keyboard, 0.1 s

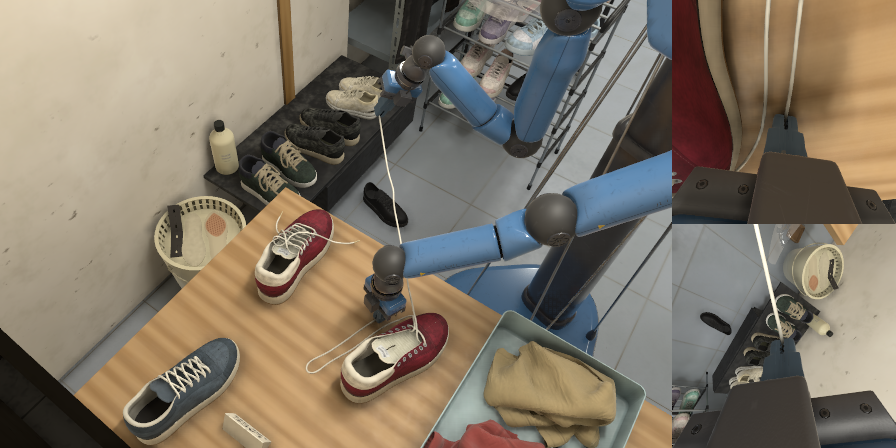R 134 1039 1123, -41 90 12, -90 -39 -20, 3. L 127 1224 629, -1 100 0, -53 0 85, 3. Base. Camera 2039, 1 81 59, 100 -2 0

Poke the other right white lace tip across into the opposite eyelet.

R> x3 L> d1 r10 x2
